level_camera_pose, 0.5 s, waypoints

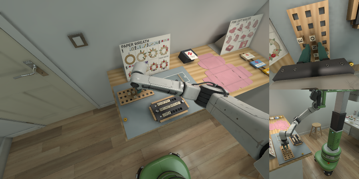R 27 604 332, 0 100 0, 34 0 -94, 28. Base. Head -20 61. Camera 671, 0 87 49, 100 0 0
R507651333500600500534500406028 B500500500 E500500

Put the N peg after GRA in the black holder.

R507654333500600501534500406010 E501500
